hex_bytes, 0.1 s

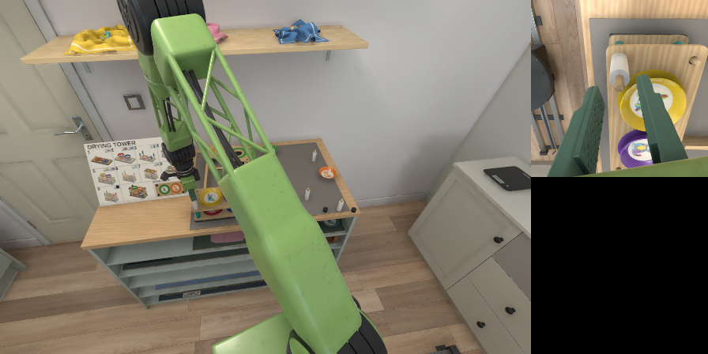R -300 754 666, 0 100 0, -40 0 92, 32. Base. Camera 921, 0 69 72, 100 0 0

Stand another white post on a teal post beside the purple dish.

76C7DB7D77FE7FF86F9DE800800800
